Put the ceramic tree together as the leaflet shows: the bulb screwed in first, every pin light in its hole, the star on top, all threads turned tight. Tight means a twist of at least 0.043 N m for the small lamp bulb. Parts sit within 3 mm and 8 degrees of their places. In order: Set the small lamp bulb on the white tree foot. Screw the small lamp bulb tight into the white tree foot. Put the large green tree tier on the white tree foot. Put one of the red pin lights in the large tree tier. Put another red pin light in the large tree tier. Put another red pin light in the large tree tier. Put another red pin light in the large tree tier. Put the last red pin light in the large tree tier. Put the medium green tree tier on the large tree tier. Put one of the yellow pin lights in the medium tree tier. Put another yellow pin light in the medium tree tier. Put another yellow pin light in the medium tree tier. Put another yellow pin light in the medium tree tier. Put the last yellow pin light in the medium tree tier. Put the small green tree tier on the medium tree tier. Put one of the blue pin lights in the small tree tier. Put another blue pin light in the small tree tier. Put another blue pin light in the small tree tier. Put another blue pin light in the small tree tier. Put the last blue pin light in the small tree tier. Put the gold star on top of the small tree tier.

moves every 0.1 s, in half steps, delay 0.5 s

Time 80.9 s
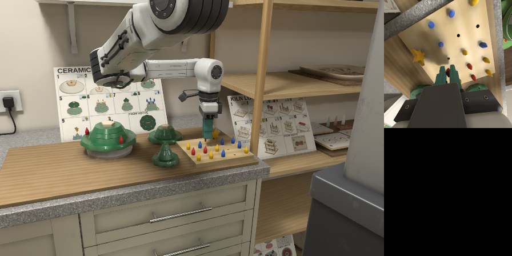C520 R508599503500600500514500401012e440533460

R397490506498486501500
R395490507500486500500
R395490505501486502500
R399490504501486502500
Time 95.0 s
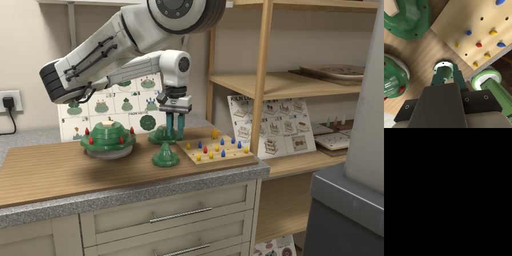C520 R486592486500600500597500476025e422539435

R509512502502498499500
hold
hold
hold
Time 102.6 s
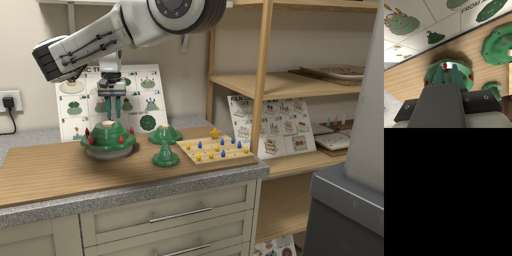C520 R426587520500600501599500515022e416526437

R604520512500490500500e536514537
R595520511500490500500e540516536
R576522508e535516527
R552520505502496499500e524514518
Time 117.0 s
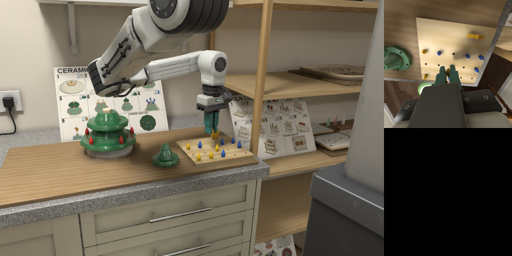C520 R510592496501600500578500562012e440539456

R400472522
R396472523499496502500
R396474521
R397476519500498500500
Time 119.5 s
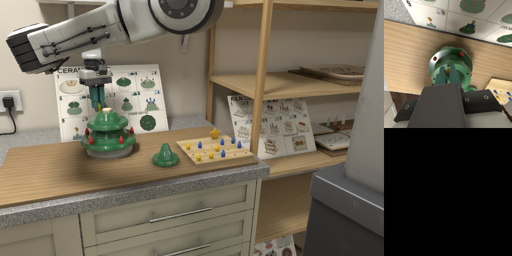C520 R414576509500600500572500569012e409519426

R502510499
hold
hold
R500502500500500500510
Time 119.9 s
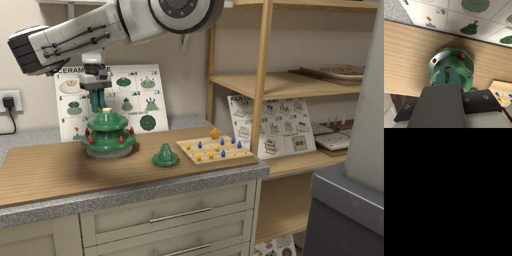C520 R414580509500600500572500569012e409520426

hold
hold
hold
hold
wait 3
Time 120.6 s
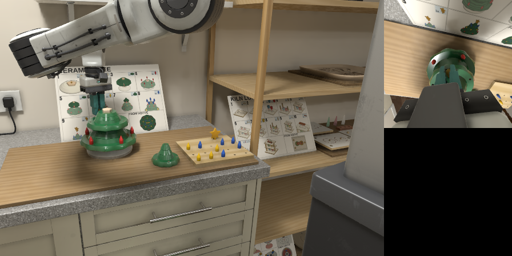C520 R414582509500600500572500569012e409521426

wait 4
R501476498
R504456499
R511450497500502500500
R526456496500504500503
R550466491500506500500e494486495
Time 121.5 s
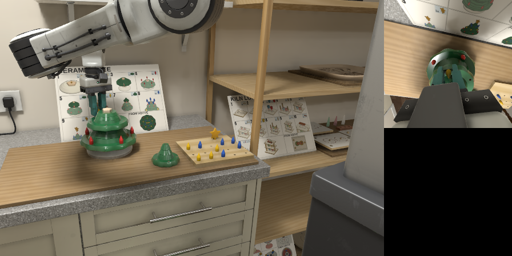C520 R414582509500600500572500569022e410521426

R576478488500508500500e498494501
R595494484500508500500e504506505
R605504483500508500500e510518512
R607514482500508500500e513522517
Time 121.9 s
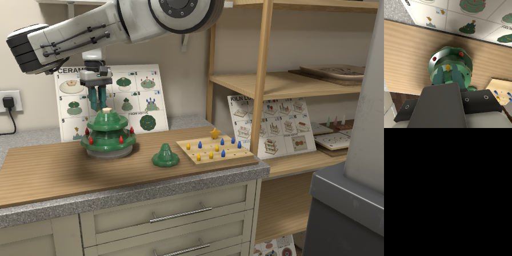C520 R415576508500600500573500569022e409519426

R607520482499508498500e517524522
R607524482499510498500e520526525
R607528482500510500500e524526530
R606532483500508500500e527528536
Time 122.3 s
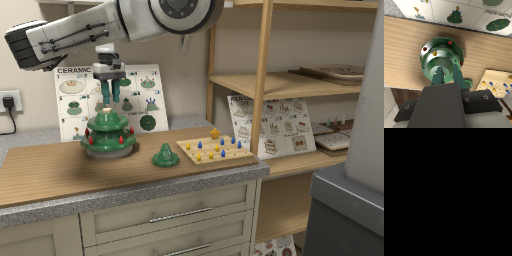C520 R430571506500600500576500565025e408518426

R606532483499508498500e532528538
R605534481499510498500
R603532481500510500500
R603534481500508500500
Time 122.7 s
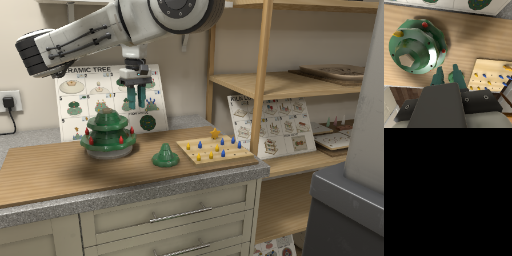C520 R452575502500600500580500560025e412522430

R604534483500508500500
R605534481500510500500e552526547
R604534479500510500500e556524548
R601532480499508498500e560526545
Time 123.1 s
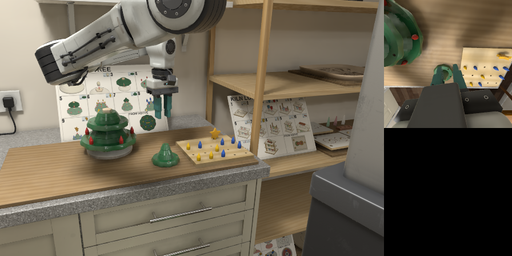C520 R474581499500600500584500555025e418528438

R595532482499508498500
R577526485500506500500
R555522488500504500500
R527516494
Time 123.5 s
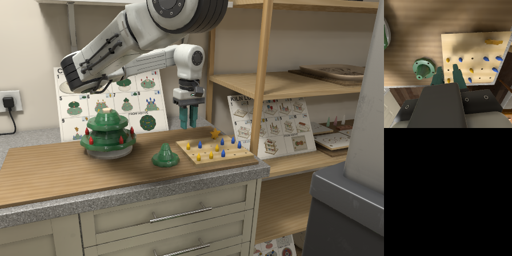C520 R494588495500600500587500550025e429535448

R510514497
hold
hold
hold
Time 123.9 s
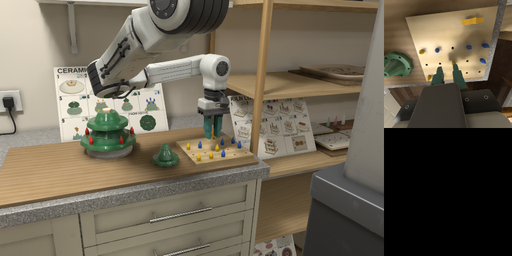C520 R516596491500600500590500544025e441540456

R499516502
R499532502502502499500
R498538501
R500532500500500500497
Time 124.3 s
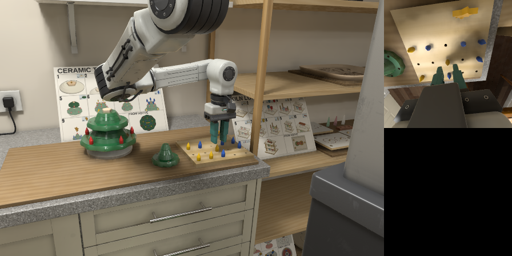C520 R519599490500600500590500544025e444542457

R500520500e501502498
R500510500
R500502500
R500500500500500500497
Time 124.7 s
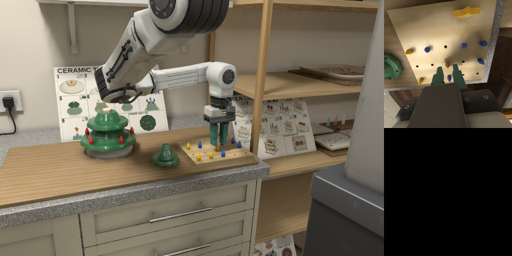C520 R519602490500600500590500543025e444544456

R500498500
R500498500500500500497
hold
R500500500500500500497
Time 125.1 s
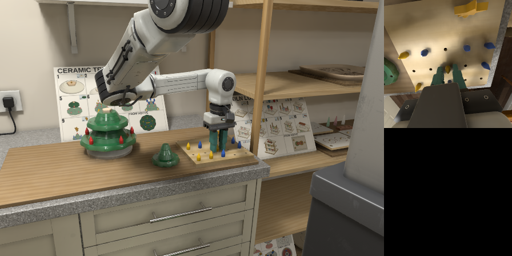C520 R519607490500600500590500543022e444545455

hold
R500500500500500500497
hold
R499500498500500500497
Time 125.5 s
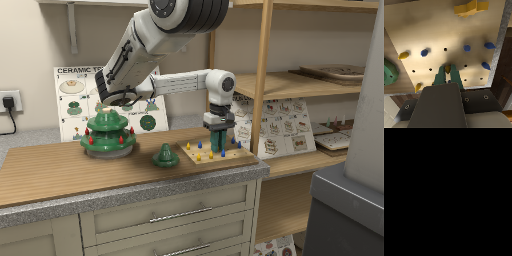C520 R519607490500600500590500543016e444545455

R499496498
R502482499
R498468501
R482468497500502500500
R461472495500504500500
R436470494500506500500
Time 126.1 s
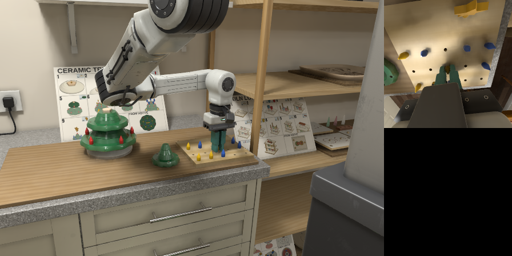C520 R519607490500600500590500543012e444545455

R417468494500508500500e432468462
R405468491500510500500e427462453
R401468490500510500500e429464444
R399468491500510500500e433464439
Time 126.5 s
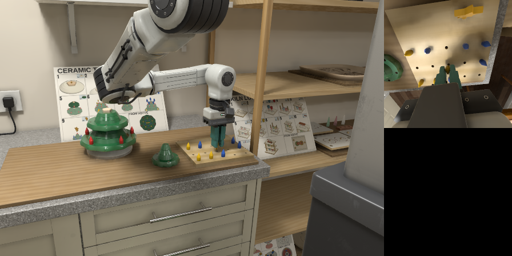C520 R518602490500600500590500543012e443543455

R399470491498510501500
R399470491498510501500
R397472492500510500500
R397472492500510500500
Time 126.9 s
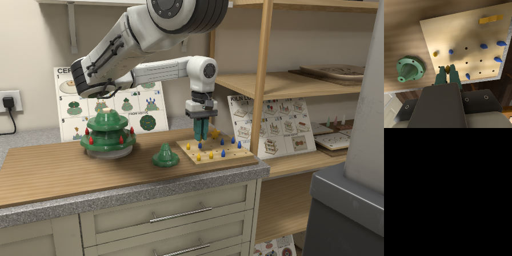C520 R504596489500600501592500538012e430537447

R399472491501510502500e458460437
R399472491501510502500e463458440
R399472491498510501500e469464440
R399470491498510501500e474464443
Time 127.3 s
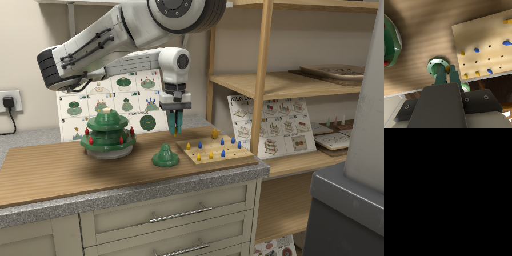C520 R483590487500600500595500531012e416530434

R401472490500510500500e479466446
R405472491500508500500
R414474491500508500500
R433482493501506502500
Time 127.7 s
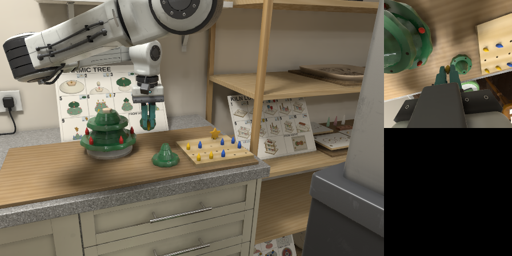C520 R459583485500600501597500523012e407522420

R455492495501504502500
R479500498
R493504498
R500504500
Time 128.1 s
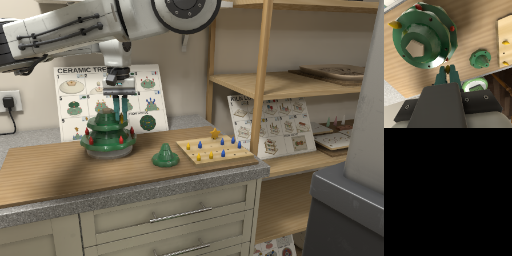C520 R438577483501600500599499516012e403515408

R500502500
hold
hold
R502510501
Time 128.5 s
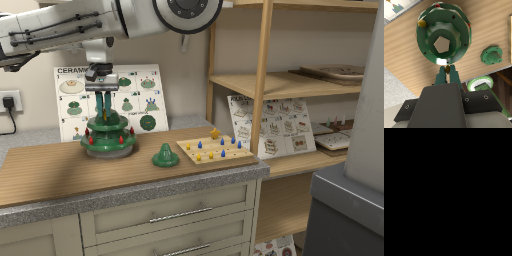C520 R427575482500600500599500513012e402513403

R502520501
R502522501
R500520500
R500518500
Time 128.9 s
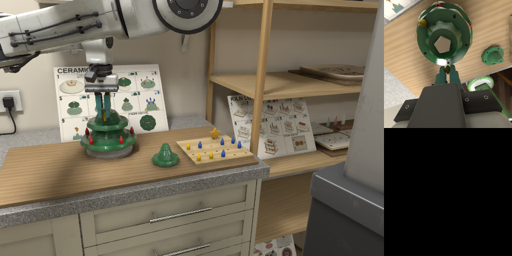C520 R427576482500600500599500513012e402514403

R500516500
R500510500
hold
hold
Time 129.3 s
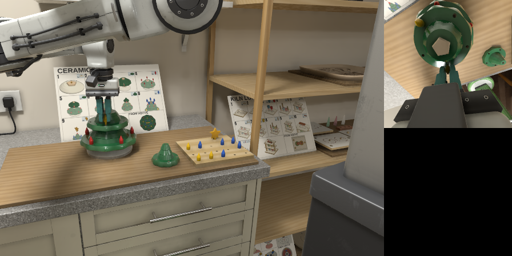C520 R427579482500600500599500513012e402516403

R502500499499500498510
hold
hold
hold
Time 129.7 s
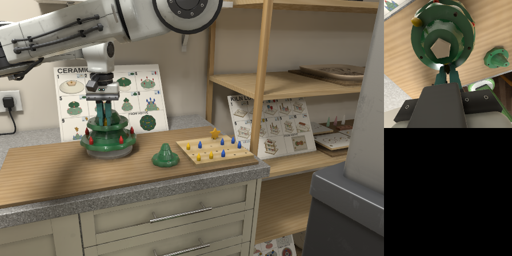C520 R427582482500600500599500513012e403518403

hold
hold
hold
hold
R500478500e494480502
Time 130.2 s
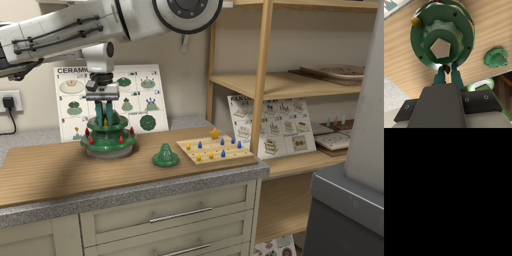C520 R427582482501600500599499513022e403518403

R500458500
R509450502501502502500
R522456504500506500503
R544472508500508500500
R566488509500508500500
R588508513500510500500e511508551
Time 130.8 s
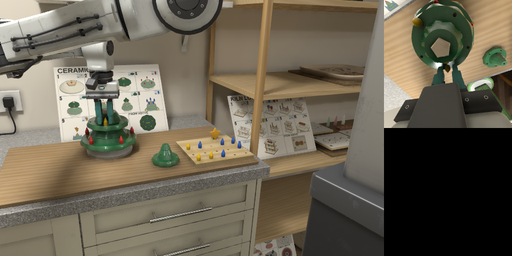C520 R427581482501600500599499513022e402516404

R601520517500510500500e517516564
R604530519500512500500e523524570
R604536519500512500500e528528573
R602540519500512500500e533530574
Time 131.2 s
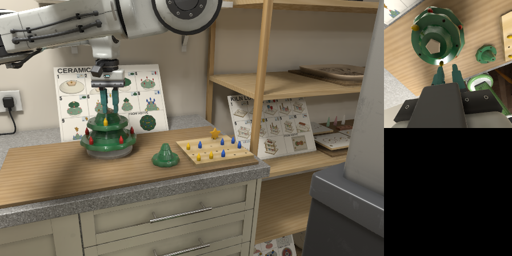C520 R434572483500600500600500509022e402512406

R602542519500512500500e539532574
R600546520500512500500e545536572
R598548520499512498500e548536569
R594548520499512498500e551534566
